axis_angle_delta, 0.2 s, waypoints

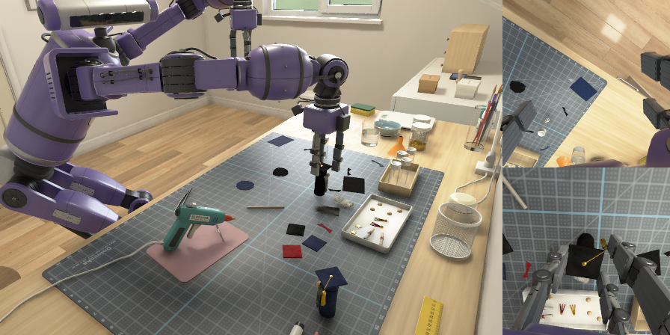R 740 -447 104, 0 0 -100, 82 57 0, 45. L 604 -9 303, 0 0 -100, 0 100 0, 128. Camera 416 -1229 536, 15 87 -47, 98 -18 -2

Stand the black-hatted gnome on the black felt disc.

right position: -0.8 1.9 1.7; rotation: 0.00 0.00 1.00 4.0; gripper: 3.6
left position: 0.0 0.0 0.0
